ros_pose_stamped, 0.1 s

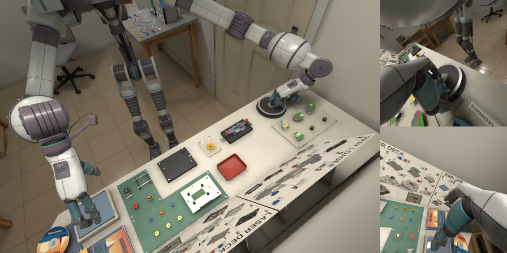R 798 -92 292, 0 0 -100, 100 0 0, 119, tips 21 -14 152, 30 130 154, 6 130 155. L 429 733 25, -1 -4 -100, 2 100 -4, 16, tips 24 -32 133, 26 -82 135, 8 -55 84. Base. Camera 1064 196 849, -61 5 -79, 21 97 -11
right_pose: {position: {x: 0.7982, y: -0.0919, z: 0.2923}, orientation: {x: -0.707, y: -0.707, z: 0.000, w: 0.000}}
right_gripper: {position: 0.1190}
right_thumb: {thumb_x: 0.0213, thumb_y: -0.0135, thumb_z: 0.1519}
right_index: {index_x: 0.0299, index_y: 0.1296, index_z: 0.1536}
right_middle: {middle_x: 0.0057, middle_y: 0.1302, middle_z: 0.1545}
left_pose: {position: {x: 0.4286, y: 0.7334, z: 0.0248}, orientation: {x: -0.013, y: -1.000, z: 0.020, w: 0.007}}
left_gripper: {position: 0.0164}
left_thumb: {thumb_x: 0.0240, thumb_y: -0.0319, thumb_z: 0.1329}
left_index: {index_x: 0.0256, index_y: -0.0825, index_z: 0.1355}
left_middle: {middle_x: 0.0084, middle_y: -0.0549, middle_z: 0.0840}
base: {forward: 0.0000, left: 0.0000, turn_left: 0.000}

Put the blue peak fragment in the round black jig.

left_pose: {position: {x: 0.4286, y: 0.7335, z: 0.0252}, orientation: {x: -0.013, y: -1.000, z: 0.020, w: 0.006}}
left_gripper: {position: 0.0161}
left_thumb: {thumb_x: 0.0235, thumb_y: -0.0314, thumb_z: 0.1329}
left_middle: {middle_x: 0.0084, middle_y: -0.0541, middle_z: 0.0847}
